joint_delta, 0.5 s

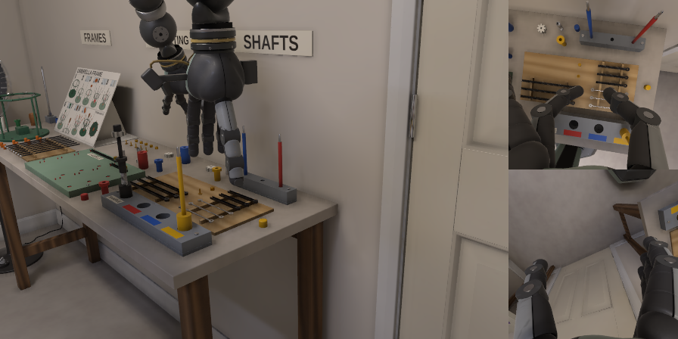R joints -39 133 22 112 -54 21 52, 483 -373 273, 0 0 -100, 0 100 0, 126, tips 0 -75 145, 23 74 147, 0 74 147, -23 74 147. L joints 115 6 -128 105 -68 -5 -60, 560 101 233, 37 26 -89, 44 -89 -7, 26, tips 0 23 145, 23 -102 129, 0 -21 146, -23 -102 129. Torso joints 833. Base. Camera 325 -989 465, 30 90 -32, 94 -33 -4

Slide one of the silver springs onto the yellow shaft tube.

R502500499500499501499500 L422618478421501405399501t500500500i500500500m500500500r500500500 B500500500
